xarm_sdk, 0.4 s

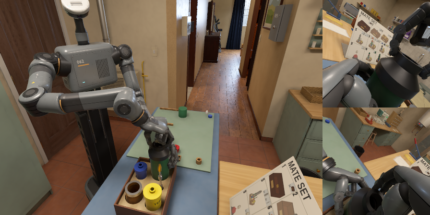R 682 -26 216, 0 0 -100, 59 80 0, 42, tips 14 18 123, 26 76 124, 6 76 124, -13 42 57. L 681 -17 117, 32 -88 -35, -94 -34 0, 70, tips 16 -3 124, 27 -90 125, 6 -89 125, -14 -43 56. Base. Camera 1106 -380 663, -66 59 -46, 68 73 -4
right.set_servo_cartesian([681.9, -25.7, 215.5, -179.8, -0.1, 143.6])
right.set_gripper_position(372)
right.move_thumb(14.4, 17.6, 123.3)
right.move_index(26.2, 75.9, 124.4)
right.move_middle(5.6, 76.4, 124.2)
right.move_ring(-13.4, 41.8, 57.4)
left.set_servo_cartesian([681.0, -16.7, 116.6, 179.5, -69.7, -69.9])
left.set_gripper_position(622)
left.move_thumb(15.9, -2.8, 124.0)
left.move_index(27.5, -89.9, 125.0)
left.move_middle(5.6, -89.3, 124.6)
left.move_ring(-13.6, -43.2, 56.2)
base.move(0.0, 0.0, 0.0)

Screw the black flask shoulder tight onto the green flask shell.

right.set_servo_cartesian([682.3, -23.5, 214.3, -180.0, -0.3, 100.6])
right.set_gripper_position(239)
right.move_thumb(22.4, 64.2, 105.2)
right.move_index(24.2, 52.0, 118.4)
right.move_middle(5.6, 52.7, 116.0)
right.move_ring(-13.5, 43.0, 56.2)
left.set_servo_cartesian([681.8, -16.4, 114.0, 179.6, -69.5, -69.7])
left.set_gripper_position(493)
left.move_thumb(19.5, -52.6, 113.9)
left.move_index(25.5, -64.0, 123.0)
left.move_middle(5.6, -64.9, 119.6)
left.move_ring(-13.5, -43.3, 56.1)
base.move(-0.1, 0.0, 0.0)
